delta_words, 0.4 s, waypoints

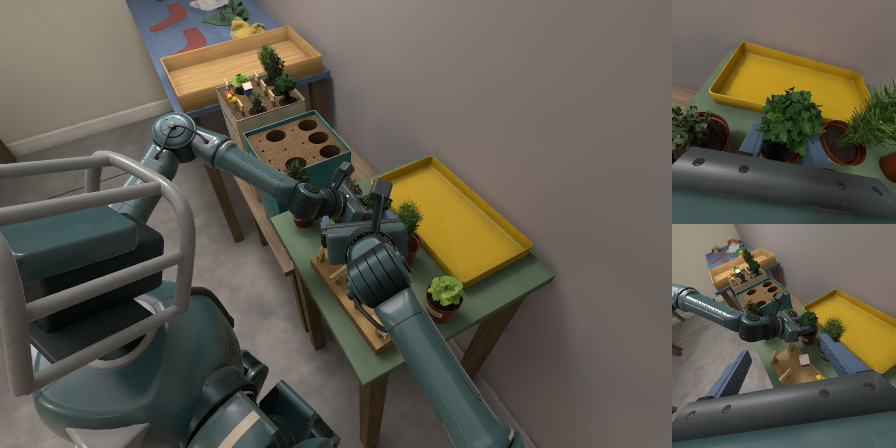R 14 480 425, -9 50 86, 100 1 9, 95. L 66 675 636, 75 54 38, 46 -2 -89, 42. Base. Camera 770, -4 75 66, 100 5 0

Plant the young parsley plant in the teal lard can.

R right 0 close 1 L up 2 tipaway 1 ccw 1 close 5 B500500500
